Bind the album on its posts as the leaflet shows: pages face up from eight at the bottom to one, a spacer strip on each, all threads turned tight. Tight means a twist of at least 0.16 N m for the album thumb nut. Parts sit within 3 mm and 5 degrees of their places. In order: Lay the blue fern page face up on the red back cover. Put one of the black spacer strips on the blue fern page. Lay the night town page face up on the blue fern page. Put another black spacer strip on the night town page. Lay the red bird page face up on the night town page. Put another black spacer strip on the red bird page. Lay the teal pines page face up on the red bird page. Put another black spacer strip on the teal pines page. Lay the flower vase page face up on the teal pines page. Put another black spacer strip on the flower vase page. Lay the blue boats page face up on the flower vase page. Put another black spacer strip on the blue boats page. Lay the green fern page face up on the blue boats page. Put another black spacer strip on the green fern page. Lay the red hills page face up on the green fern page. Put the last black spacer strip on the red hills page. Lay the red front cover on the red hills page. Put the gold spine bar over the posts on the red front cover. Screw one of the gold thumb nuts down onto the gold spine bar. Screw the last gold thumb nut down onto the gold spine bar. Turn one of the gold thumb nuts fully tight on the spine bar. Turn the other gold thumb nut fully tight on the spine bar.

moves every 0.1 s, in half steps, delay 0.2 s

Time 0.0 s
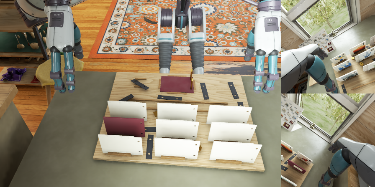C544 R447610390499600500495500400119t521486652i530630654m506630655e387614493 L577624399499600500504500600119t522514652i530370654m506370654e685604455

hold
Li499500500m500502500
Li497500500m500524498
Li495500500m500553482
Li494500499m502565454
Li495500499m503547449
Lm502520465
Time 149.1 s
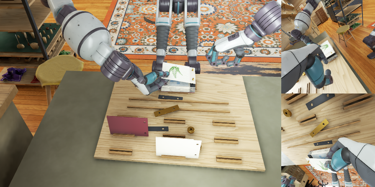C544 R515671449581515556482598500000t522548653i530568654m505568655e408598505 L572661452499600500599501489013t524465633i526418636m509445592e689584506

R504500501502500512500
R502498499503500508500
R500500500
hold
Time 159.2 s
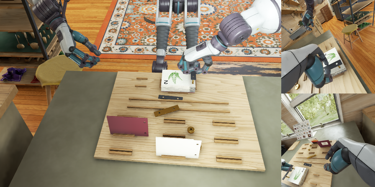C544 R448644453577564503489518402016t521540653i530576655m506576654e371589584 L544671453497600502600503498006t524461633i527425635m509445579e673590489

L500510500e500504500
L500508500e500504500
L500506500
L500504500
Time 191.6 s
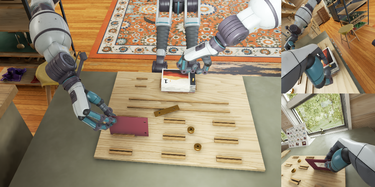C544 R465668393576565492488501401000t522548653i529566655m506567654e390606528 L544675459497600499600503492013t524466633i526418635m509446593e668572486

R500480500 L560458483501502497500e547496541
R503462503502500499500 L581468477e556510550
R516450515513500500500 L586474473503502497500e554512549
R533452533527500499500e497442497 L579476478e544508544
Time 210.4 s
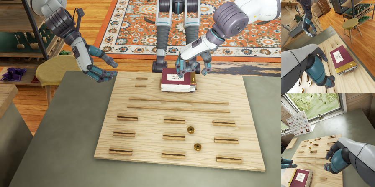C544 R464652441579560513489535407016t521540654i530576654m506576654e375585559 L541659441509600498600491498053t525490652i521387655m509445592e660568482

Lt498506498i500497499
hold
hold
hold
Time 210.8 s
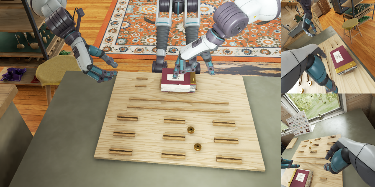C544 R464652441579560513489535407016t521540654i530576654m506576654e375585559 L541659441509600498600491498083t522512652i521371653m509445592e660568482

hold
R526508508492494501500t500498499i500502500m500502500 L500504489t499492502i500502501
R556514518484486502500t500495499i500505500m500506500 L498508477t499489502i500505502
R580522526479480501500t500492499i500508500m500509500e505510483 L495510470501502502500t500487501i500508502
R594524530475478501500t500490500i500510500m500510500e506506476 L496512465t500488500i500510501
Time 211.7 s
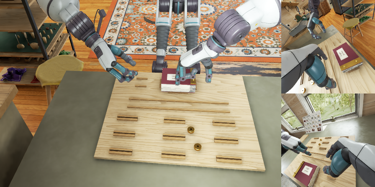C544 R485657448575565514506515401039t521529653i530588654m506588654e376587554 L540662433508600499600492496061t522496653i522384655m509445592e657572479

R598528535473476501500 L494520449501502502500t500490500i500510500
R589522529475478501500e519522453 L494516449501502502500t500491500i500511500
R573516525480482499500e517534464 L494516449499502504500t500492500i500511500e476526485
R549514518487488498500e511536479 L492516450499502504500t500492500i500510500e476524487
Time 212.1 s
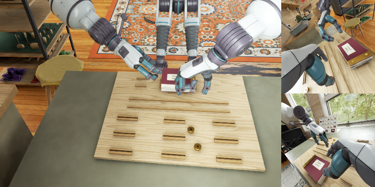C544 R506664455571569514525494403049t521523653i530593654m506593654e380590543 L539666422506600499600494494042t522483653i522395655m509445592e652579475

R525506510493494498500e505522492 L492516450499502503500t500491500i501510500e470526483
R508502504e501510497 L493518451499504503500t500502500i500501500e469526486
L493516451t500498499i500505499m500500499e469526486
L493516451499502503500t500500499i500502500m499500501e464526483
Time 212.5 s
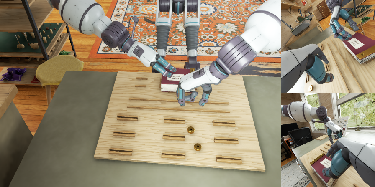C544 R518667459570570514535484408050t521523653i530593654m506593654e383596538 L537669411503600500600497492026t522473654i522408655m509445592e646585472

L494516455501502502500t500496500i500505500e465524485
L494514460501502502500t500501500i500499500m500500501e468520488
L495512468499502503500t500495499i501505499m500500499
L496508472t499500500i500501500m500501500
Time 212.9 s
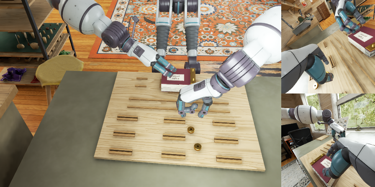C544 R518666459570570514535484408050t521523653i530593654m506593654e383597538 L536673401501600500599499490023t522472653i522412655m508445593e639591469

L498506477t500500501m500501500
L498506484501500502500t500495499i500505499m500500498
Lt501488498i501512498m500501496
Lt500499500i500499500m500499501
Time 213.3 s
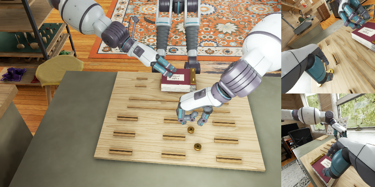C544 R518666459570570514534484408050t521523653i530593654m506593654e383597538 L535675394500600500599500489020t521471653i523413655m508446593e634594467

L500500500t500499500i500501500m500499501
L500500500t499506501i499494501m500499503
Lt500504501
hold
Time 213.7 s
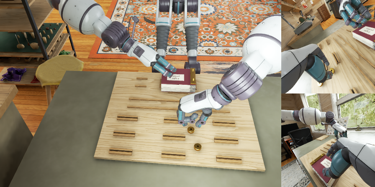C544 R518666459570570514534484408050t521523653i530593654m506593654e383597538 L535675393499600500599501489013t522465652i523417654m509446592e633596467

hold
R506514500 L500518500
R512528498501502502500 L500534500
R516534496 L500540500e493514498
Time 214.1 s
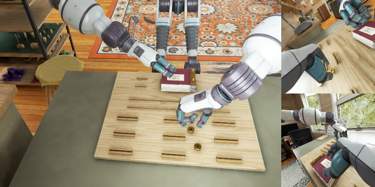C544 R518666459570570514534484408050t521523653i530593654m506593654e383597538 L535675393499600500599501489018t521469653i523415654m509446593e633596467

R511526496 L500530500e496508499
R506514498 L500514500
hold
Rt498499501
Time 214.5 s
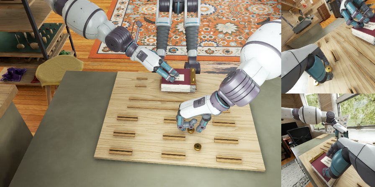C544 R521672458570570514534484407050t522523653i530593654m506593654e385602536 L535682393499600501599501489019t521469653i523415654m509446593e632599466

Rm500501501
Rt497498501
hold
Rt496498500 Lt500495500i500502500
R500510500m499500500 Lt500494500i501505501
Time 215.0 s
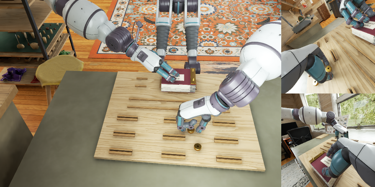C544 R521672458570570514534484407049t523524654i530593654m506593655e385603536 L535683393499600500599501489019t521469653i523415654m509446593e632599466

R498512501 Lt500494500i501509501
R498514501t495497500 Lt500495500i501505500
R498516501 Lt500499500i500505500
Lt500496499i500505499m500500499
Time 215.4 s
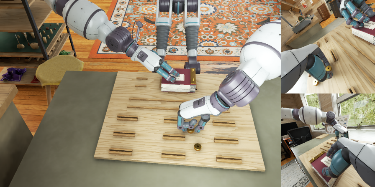C544 R521672459570570514534484407049t523524653i530593654m506594655e385603536 L535683393499600500599501489010t522464654i523420656m509446593e632599466

Rt494496500 Lt500493498i501509498m500500496
Lt501488497i502512497
Rt493496500 L499492498t501489497m500500496
Rm499499500 L500476500t501488497i502512497m500500496
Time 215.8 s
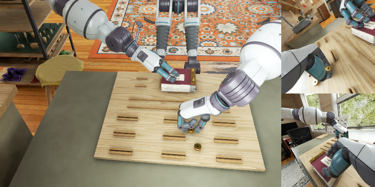C544 R521672459570570514534484407049t523524653i530593654m506594655e385603536 L535683393499600500599501489009t521463653i523422655m509445591e632599466

Rt492495499 L501460515500498500500m500500496
L505454538500496500500m500500496
L512458564500492500500e563450522
Rt491496500 L515468584500488500500m500500496e575446530
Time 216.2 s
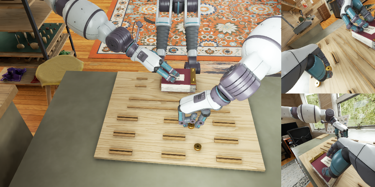C544 R521672459570570514534484407050t523523653i530593654m506594654e385603536 L535677396499600500600501490008t522463653i524422656m509445586e634596467

Rt491496500 L516476598500486500500e577448536
Rm500499500 L517480605501486502500m500500496e576454540
Rt491495500 L517480605503486501500e565454538
Rt490495500e503504497 L517480605503486501500e561452540
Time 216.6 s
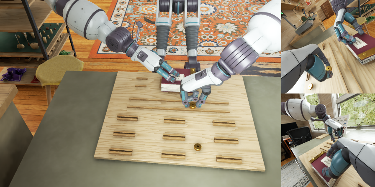C544 R521672459570570514534484407050t523523653i530593654m506594654e385603536 L538670415500600499600500499009t522463653i524422656m509445581e649585473

L515480601502486499500e553450540
Rm499498500 L515478595502488499500e543448537
Rt489495500 L514486580503490501500e532462531
L510488558503492501500
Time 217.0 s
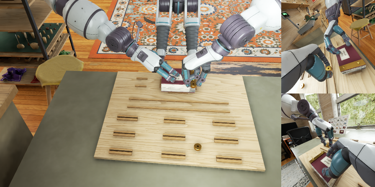C544 R521672459570570514534485407050t523523653i530593654m506593654e385602535 L541665437500600499600500510008t522463653i524422656m509445579e663574482

L506494534
R497516499t489495500 L502500512
hold
Rt488494500
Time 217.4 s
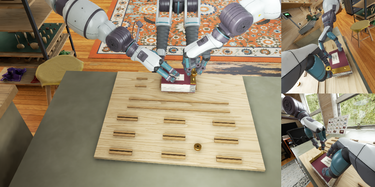C544 R521672459570570514534485407050t522523653i530593654m505593654e385602535 L543663449499600500599501514008t522463653i524422656m509445579e668568488

R497516499
L499500498
Rt488494499
Rm500499501
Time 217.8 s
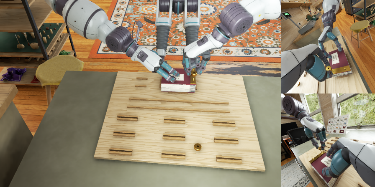C544 R521672459570570514534485407050t522523654i530593654m505593654e385602535 L543663449499600500599501514008t522463653i524422656m509445579e668568488

hold
Rt487494499
hold
hold
Rm500501500 L499502498
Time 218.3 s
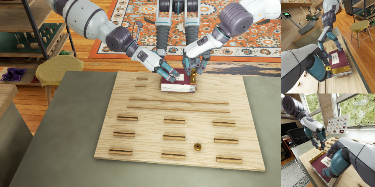C544 R521672459570570514533485407050t522523654i530593654m506592655e385602535 L543663449499600500599501514008t522463653i524422656m509445579e668568488

L499504496
Rt487495498
Rt486495498
Rm500501500
hold
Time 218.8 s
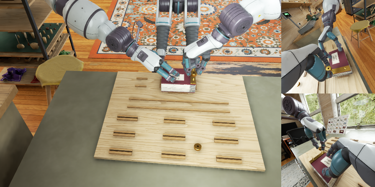C544 R521672459570570514533485407050t522523653i530593654m506593655e385602535 L543663449499600500599501514008t522463653i524422656m509445579e668568487

hold
L501506497499498503500
Rt495500500i500499500m500499500 L503510497500498506500
Rt499505500i500497500m500498500 L503514497
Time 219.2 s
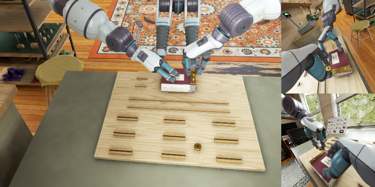C544 R521672459570570514533485407050t522523653i530593654m506593654e385602535 L543663448499600500599501514008t522463653i524422656m509445579e668568487

Rt499506500i500496500 L499514498
L497512499
Rt498503500i500499500 L497510499
Rt498500500i500501500m499499500 L499506496
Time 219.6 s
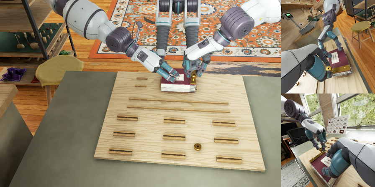C544 R521672459570570514534484407045t524526653i530590654m507593654e385602535 L543666448497600500599503515008t522463653i524422656m509445579e670571488

Rt497499500i500502500 L501504497
Rt497498500 L504502499
Rm499499500
Rt497497500i500501500 L500502500
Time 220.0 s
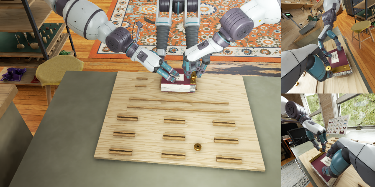C544 R521672459570570513534483407045t524527653i530591654m507593654e385603536 L543667448497600500599503515008t522463653i524422656m509445579e669571487

L498502501
hold
L499502498
L499504498
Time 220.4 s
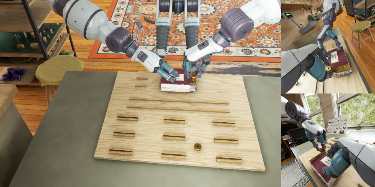C544 R521672459570570513534484407046t524527653i530592654m507593654e385602535 L544667448497600500599503515008t522463653i524422656m509445579e670572488

L499506498e497496499
L499508498e497496499
L499508498e499504498
Le502504499
hold
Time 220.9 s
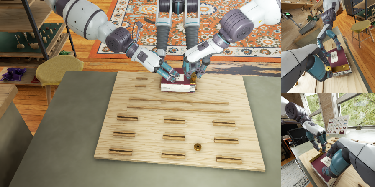C544 R521673459570570513534484407046t524527653i530592654m507593654e385603536 L543668448497600500599503515008t522463653i524423656m509445579e669571487

hold
Ri500501500
hold
Rt497497501m499500501
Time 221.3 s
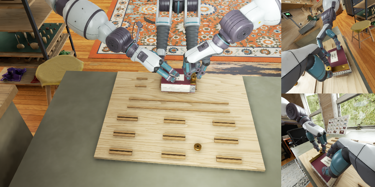C544 R521673459570570513534483407046t524526653i530592654m507593654e385602535 L543668448497600500599503515009t522463653i524423656m509445579e669572487

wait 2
L511506500t501494499i501506499
L522508503501500496500t500499500i500500501
L525508516t500502500i500501499
L525510527i501504498
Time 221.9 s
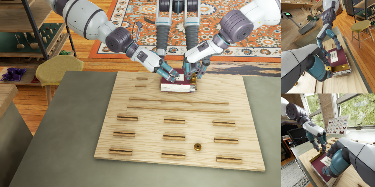C544 R521672459570570513534483407046t525527653i530593654m507593654e385602535 L544669448496600500599504515008t522462653i524421656m509445579e670572488

L529508526501500497500t500504500i501507498
L533506514e522498520
L535504496t500505500i499504498m500500501e522498520
L531502480t500506500i498498498m500501506
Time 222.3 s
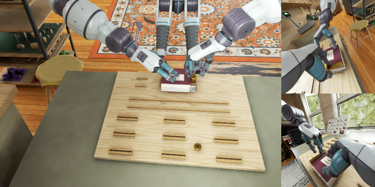C544 R521672459570570513534483407046t525527653i530593654m507593654e385602535 L548669453498600500599502515014t522464653i524413657m509445579e673572491

L522502467t500504500m500500507
L510502458t500501500i498494500m500500508
L494504460i498491501m500500503
L480504467i498491501m500500503
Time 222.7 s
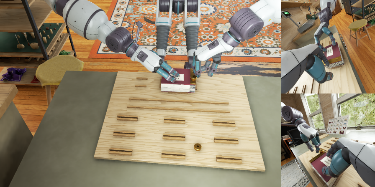C544 R521672459570570513534483407046t525527653i530593654m507593654e385603536 L555669451499600500599501514016t522470653i524421653m509446584e677573494

L470504481i498489502m500500503e472494476
L466504500i497489502e470490477
L470504517i498492501m500500503e477484485
Re500508500 L479504531e490486491
